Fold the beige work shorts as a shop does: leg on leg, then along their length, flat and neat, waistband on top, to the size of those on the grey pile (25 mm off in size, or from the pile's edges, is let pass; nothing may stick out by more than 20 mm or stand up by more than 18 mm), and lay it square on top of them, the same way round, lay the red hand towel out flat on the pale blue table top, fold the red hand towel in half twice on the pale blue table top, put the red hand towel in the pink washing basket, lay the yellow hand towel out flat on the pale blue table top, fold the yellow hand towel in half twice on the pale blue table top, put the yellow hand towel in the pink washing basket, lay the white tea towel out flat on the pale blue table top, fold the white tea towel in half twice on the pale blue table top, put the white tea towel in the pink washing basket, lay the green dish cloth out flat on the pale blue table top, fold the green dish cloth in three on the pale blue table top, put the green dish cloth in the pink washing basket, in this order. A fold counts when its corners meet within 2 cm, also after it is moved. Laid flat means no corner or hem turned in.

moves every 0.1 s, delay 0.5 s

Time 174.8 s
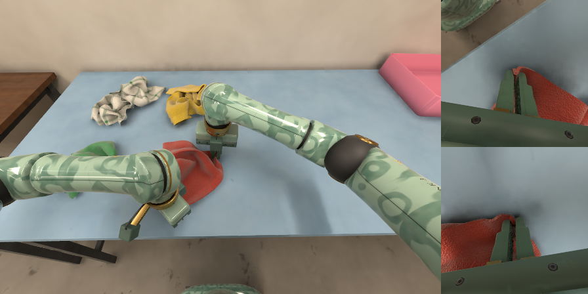C552 R494620334493600501599507492006e561572298 L469621288495600505428493569004e399572286 E500552

hold
hold
R500502500
hold
hold
R500501500
hold
hold
R500502500
hold
hold
R500501500
L499502500
hold
R500502500 L500501500
hold
hold
hold
R500501500
hold
hold
R500502500
hold
hold
R500501500
hold
hold
R500502500
hold
hold
hold
R500501500
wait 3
R504494499500503499500 L497494501499502500500
R507485499500507498500 L494485503498504499500
R511474499500512497500 L492475505497506498500
R513467498500515496500 L492468507497508497500
R514465497499516496500 L493465508497508498500
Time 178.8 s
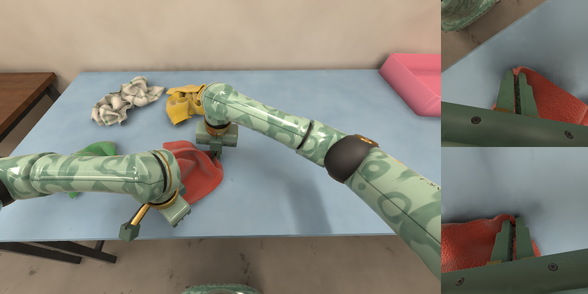C552 R494620334493600501599507492006e560572298 L469621288495600505428493569004e399572286 E500552

R513466497500516497500 L494466508498508499500
R512467497501517499500 L495467509500507500500e496478505
R511468497501517502500 L496469509501506501500
R511469497501517502495 L497470509502506501500
R510470496502517502500 L498470509503506501500
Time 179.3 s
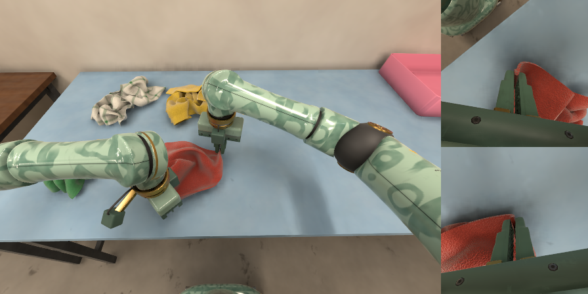C552 R498610333497600501597503477005e564565301 L466611290498600502434497575004e394565286 E500552

R509471496502517502500 L497471509503506501500
R509472496502517502500 L497472509502506502500
R509472496502517502500 L498472510502506502500e502480504
R509471496502517502500 L499471510502506502500e504481504
R509471496502517502500 L498471509503506501500
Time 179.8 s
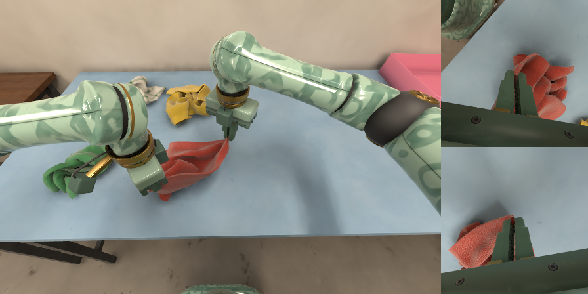C552 R505592331498600503584504446003e573548304 L463593295498600503445496583004e392549289 E500552

R509471496502516502500 L498470509503505501500
R509470497502516502500 L499470510502505501500
R508469498502516502500 L500469511503506502500e502470499
R508467499504515503500 L500468512504507502500e502468497
R508466499505512503500 L501466512506507502500e503468496
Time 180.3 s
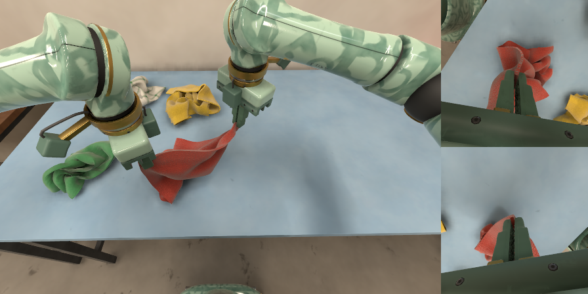C552 R510576329496600508563509423003e580535303 L461578301496600508454491588004e393538291 E500552

R509465500507510502500 L502465513507507502500e504474497
R509464501508508502500 L503464514508507502500e505473496
R509463501508508502500e506478490 L504463515509508502500e507472494
R509462500508508502500e506479490 L505463515509508502500e507475495
R509462500508508502500 L505462516508508502500e508475494
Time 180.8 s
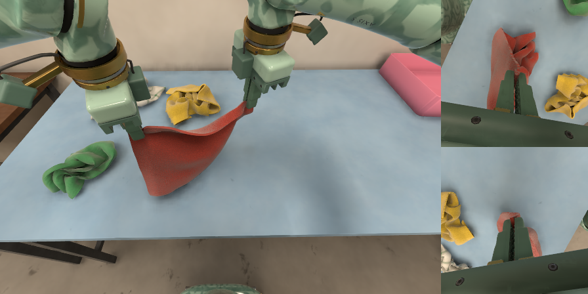C552 R514560328494599515538516409003e585521299 L461561307495599514464485592004e394522290 E500552

R509460501509507502500 L505460516509507502500e507477494
R508461501509507502500 L506461515509507502500e509481496
R507460501509508502500 L506460515509508502500e509478493
R506461501508508501500 L505461515509508502500
R506461502509507501500 L504461514509507501500
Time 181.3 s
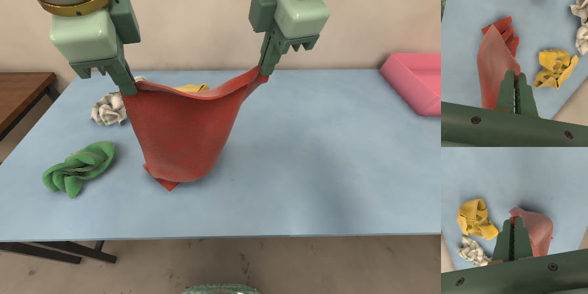C552 R519542328494596528525528407003e589511295 L463544314494596527476472593004e397511288 E500552

R505461503510505501500 L504461513510505501500
R505460504511504501500 L504461513512504501500
R504459505512503501500 L504460513512503501500
R503459506512503501500 L503460512512503500500e509487495
R503460508512503500500 L502460512512503500500
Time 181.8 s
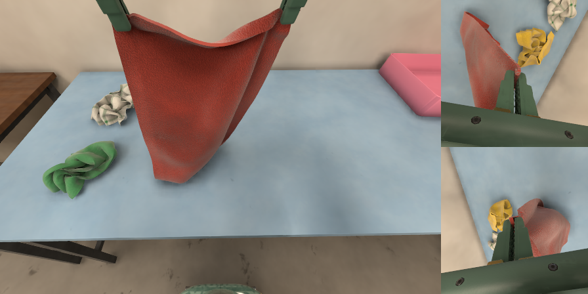C552 R523520329496590544510544411003e590497287 L466521324496590544491456589004e403498285 E500552

R503461508512502500500 L502461511512502500500
R502467506510502500500 L502468509510502501500
R502476504507502501500 L502477506508502501500
R501488503 L501488503
R500496501502500500500
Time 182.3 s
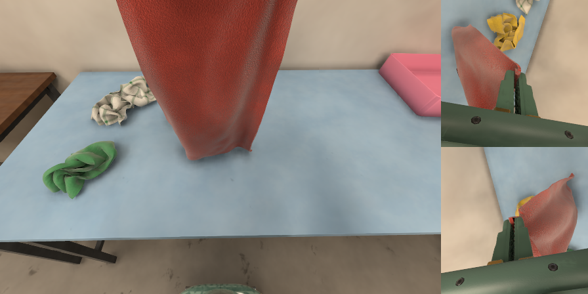C552 R525499332498579561503561421003e587489281 L468500331498580561498439579004e408492283 E500552

L500499500
L500499499
hold
hold
R499500499 L500500499
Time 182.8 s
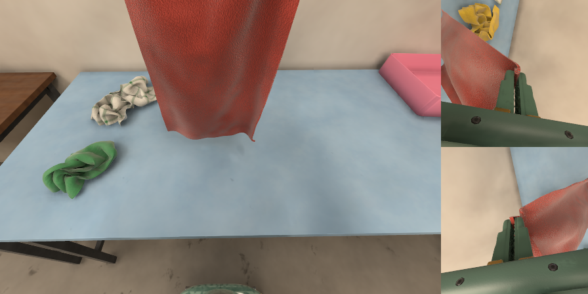C552 R526486335499571570500570429003e585486280 L469488335500571570500430571004e411490283 E500552

hold
hold
hold
hold
hold
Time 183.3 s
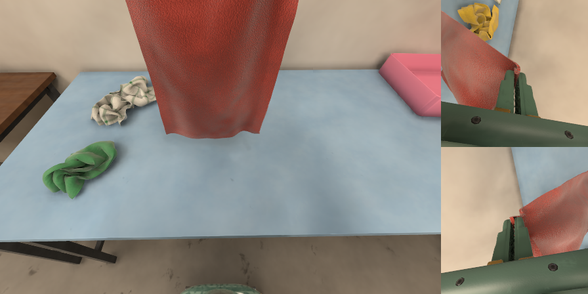C552 R526486335500571571501571429003e585486280 L469488335500571570500430571004e411490282 E500552

R503499499503500500500 L497499498503500500500
R506498499505500500500e508506502 L494498498506499499500
R507498499506500500500 L493498498507499499500
R506498499505500500500 L493498498506499500500
R504498499503500500500 L496498499504500500500
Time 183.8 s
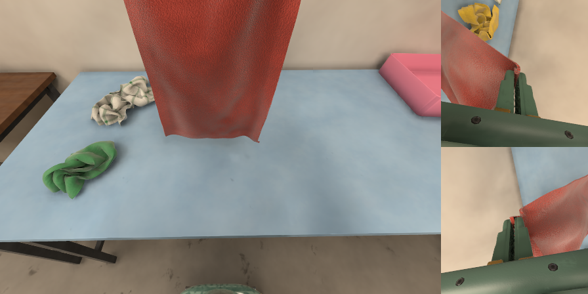C552 R526486335500571571501571429003e585486280 L469488335500571570500430571004e410490282 E500552

hold
hold
hold
L499500499
B500496500
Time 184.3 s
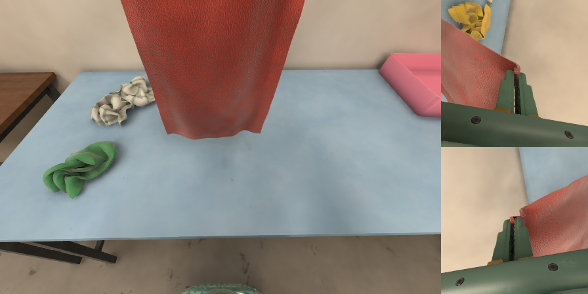C552 R528486335499565576501576435003e589488280 L466487334500564576499424564004e406492282 E500552

B501488500
B501479501
B501471501
B502463501
B503455501
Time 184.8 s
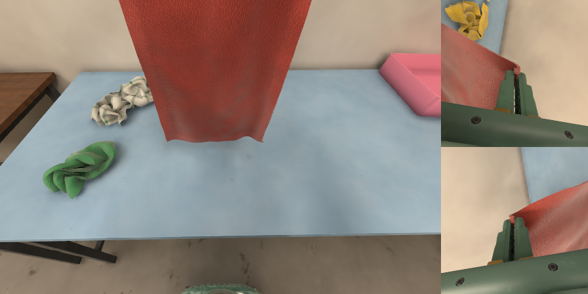C552 R529486335499565576501576435003e590488280 L466487334500564577499423564004e406492282 E500552

B503449502
B503444502
B503441502
B503438501
B503437501
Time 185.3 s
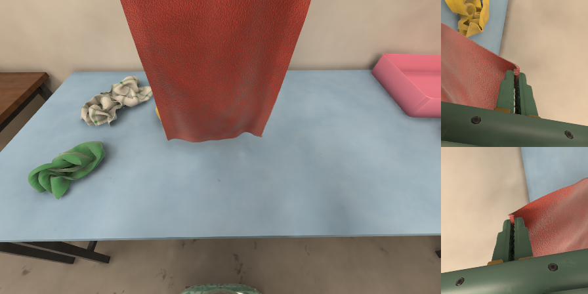C552 R529486335499565576501576435003e589488280 L466487334500564577499423564004e406492282 E500552

B503437502
B503440502
B503443502
R499499499501500500500 B503447501
B503452501
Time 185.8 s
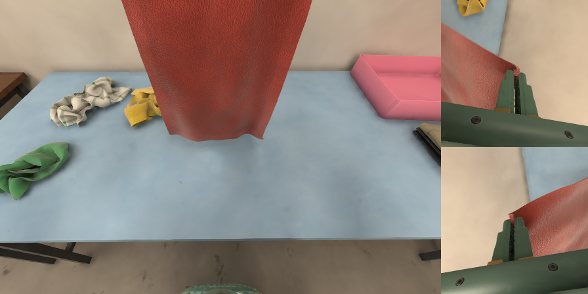C552 R529486335499565576501576435003e589488280 L466487334500564577499423564004e406492282 E500552

B502459501
B502467501
B501475501
B501484501
hold
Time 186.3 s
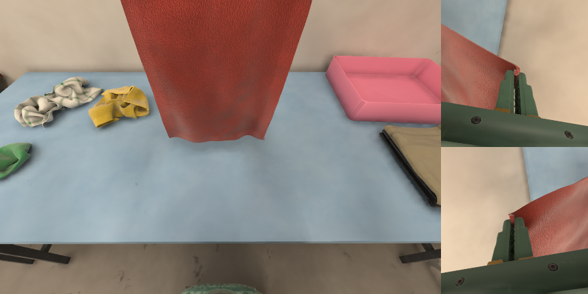C552 R529486335499564577501577436003e592489281 L466487334500564577499423564004e408492282 E500552

hold
hold
hold
hold
R501500499 L501499499
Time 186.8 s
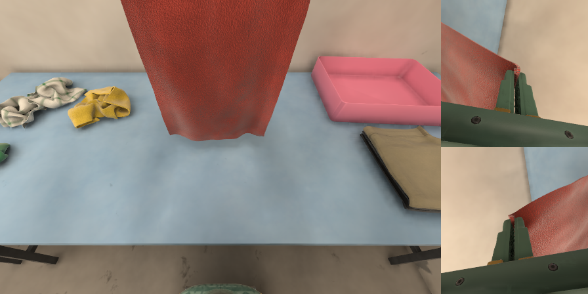C552 R529486335499564577501577436003e589489280 L466487334500564577499423564004e405492282 E500552

hold
hold
hold
R501499500
hold
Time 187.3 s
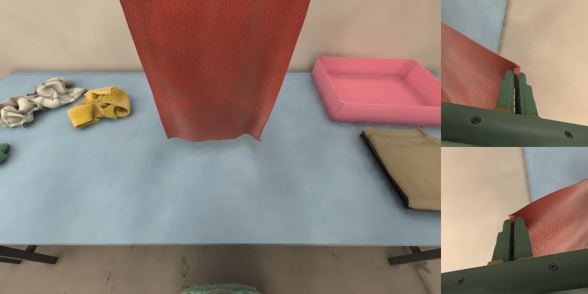C552 R529486334499564577501577436003e589489280 L466487334500564577499423564004e406492282 E500552

hold
hold
hold
hold
hold
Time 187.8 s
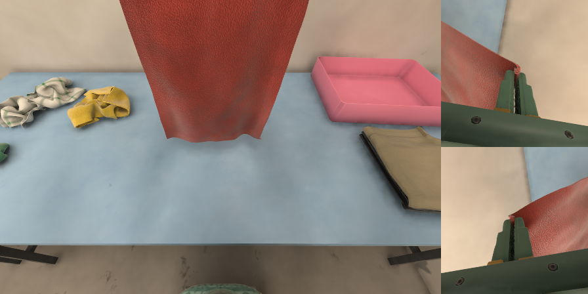C552 R528486335499564577501577436003e589488280 L466487334500564577499423564004e406492282 E500552

hold
hold
hold
hold
hold
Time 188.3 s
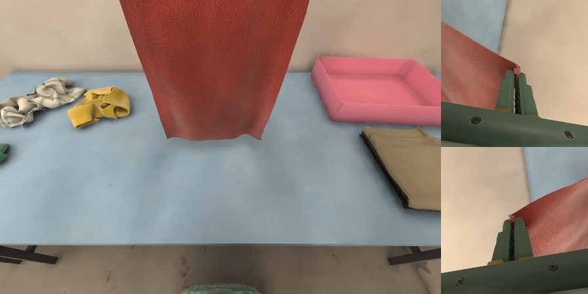C552 R528486335499564577501577436003e589488280 L466487334500564577499423564004e406492282 E500552

hold
hold
hold
hold
hold
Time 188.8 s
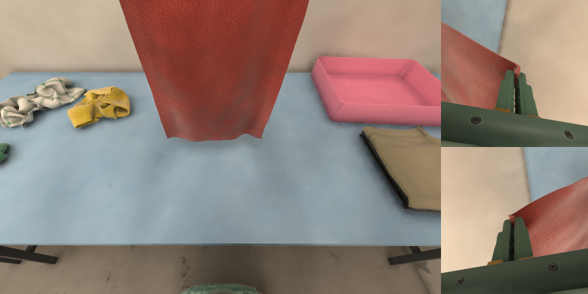C552 R528486335499564577501577436003e589488280 L466487334500564577499423564004e406492282 E500552

hold
hold
hold
hold
hold
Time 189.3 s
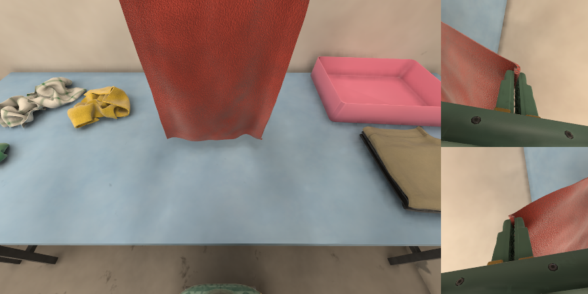C552 R528486335499564577501577436003e589488280 L466487334500564577499423564004e406492282 E500552

R501499500 L500500501
R501499506502500500500 L500499507502500500500
R500499514503500500500 L500499515503500500500
R500500524504500500500 L500499525504500500500
R500499531506501500500 L500499533506500500500
R500499535507501500500 L501500536507500501500
R500500535507501500500 L501500536507500501500
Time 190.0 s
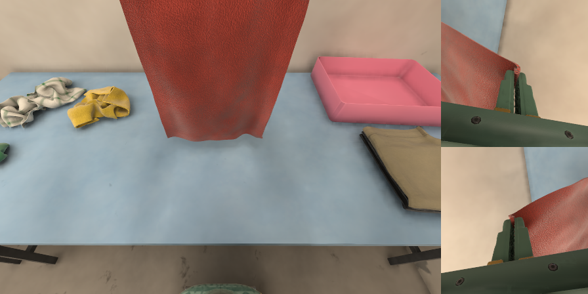C552 R529486336499563577501577437003e589489281 L466487335500563577499423563004e406493283 E500552

R500500534507500500500 L501499536507500500500
R500500534507500500500 L500499536507500500500
R500500534507501500500 L500499536507501501500
R500500534508501500500 L500499535508501501500
R500500534508500500500 L501500535508500500500
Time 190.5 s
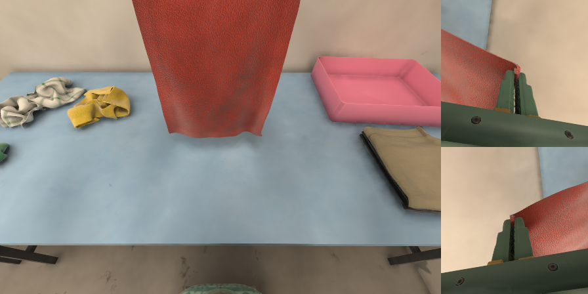C552 R529486350500558582500582442003e586494286 L467487350500557582500418557004e410499289 E500552

R500500534507500500500 L501500535508500500500
R500501536508500500500 L500500537508500500500
R500501538508500500500 L499501539508500500500
R500502540508500500500 L500502541508500500500
R500503542509500500500 L500503542509500500500
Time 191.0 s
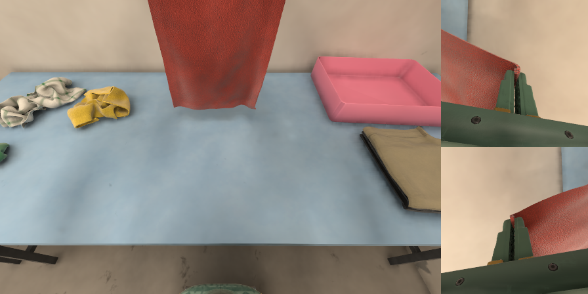C552 R529486370501547588499588453003e580503294 L467487371501547588501412547004e418509297 E500552

R500505543509500499500 L500504542509500500500
R500505542509500499500 L500505542509500500500
R500506540508499500500 L500505541509500500500
R500506539508499500500 L500506539509500500500
R500507535509500500500 L500507535508500499500
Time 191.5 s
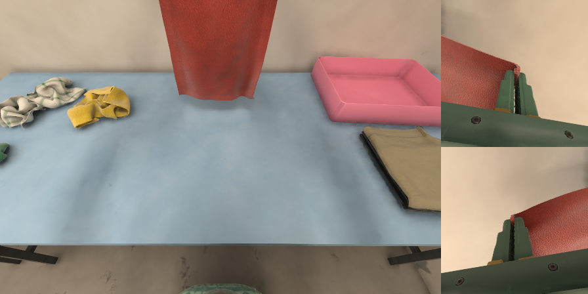C552 R529487391501535594499594465003e572508299 L468488392501535594501406535004e425513300 E500552

R500509531509500500500 L500509531508500499500
R500510524508500500500 L500510525509499500500
R500511519508500500500 L500512518509499500500e535501495
R500516512507500500500 L499516512506499500500e510510502
R500522507 L499522507504500500500
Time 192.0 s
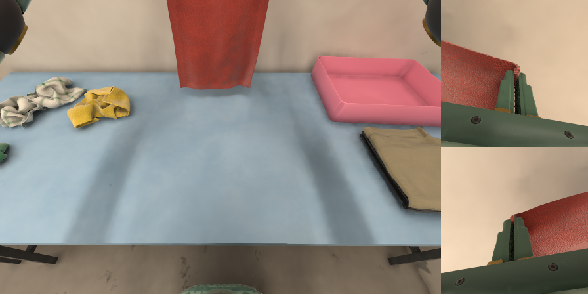C552 R529491413501522598499598478003e558511301 L468492413502522597500402522004e439513301 E500552

R500530505502500500500 L499529505
R499533501 L498533502
R500528491498500500500 L499528492498500500500
R501521480495500500500e537511501 L500520480495500501500
R500515468494500500500 L500515468494500500500
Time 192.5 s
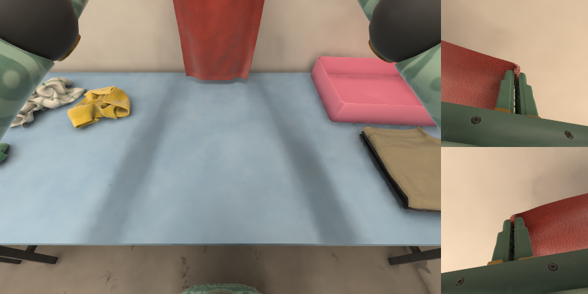C552 R529498422501511599500599489003e549515302 L468499423501512599500401512004e450514301 E500552

R500514461494500500500 L499514462494500500500e460517497
R500515463494500500500 L499515463494500500500e467515496
R500517466494500500500 L500518466494500501500e473513495
R500518469494500500500 L500519469494499501500
R500520470493500500500 L499521470493499500500
